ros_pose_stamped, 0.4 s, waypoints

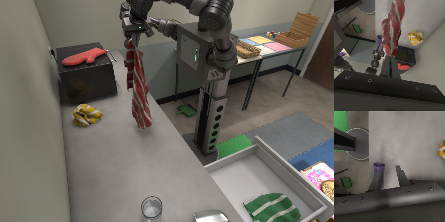R 453 -151 1083, 3 22 -98, 95 29 10, 36. L 521 165 1430, 0 -50 -87, 100 0 0, 3. Camera 766 1016 1739, -33 -70 -63, -90 43 0
right_pose: {position: {x: 0.4534, y: -0.1512, z: 1.0835}, orientation: {x: -0.586, y: -0.803, z: -0.099, w: 0.051}}
right_gripper: {position: 0.0359}
left_pose: {position: {x: 0.5206, y: 0.1648, z: 1.4301}, orientation: {x: 0.682, y: 0.684, z: -0.182, w: 0.183}}
left_gripper: {position: 0.0025}

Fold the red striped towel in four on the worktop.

right_pose: {position: {x: 0.4555, y: -0.1398, z: 1.0849}, orientation: {x: -0.451, y: -0.881, z: -0.135, w: 0.041}}
left_pose: {position: {x: 0.5204, y: 0.1650, z: 1.4523}, orientation: {x: 0.679, y: 0.682, z: -0.193, w: 0.191}}
left_gripper: {position: 0.0000}
